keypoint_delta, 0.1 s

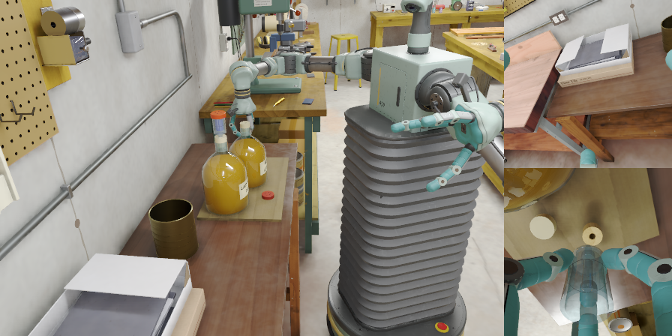R -63 592 1500, 0 100 0, -49 0 87, 29, tips 0 -23 146, 19 11 145, -19 12 146. L 295 323 706, -96 25 -16, -18 -7 98, 142, tips 0 82 147, 71 -41 147, -71 -41 147. Base. Camera 740, -3 45 90, 100 6 0

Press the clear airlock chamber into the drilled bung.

R502433472490500511509500488t500522489i474485484m526484483 L500500500 B500500500
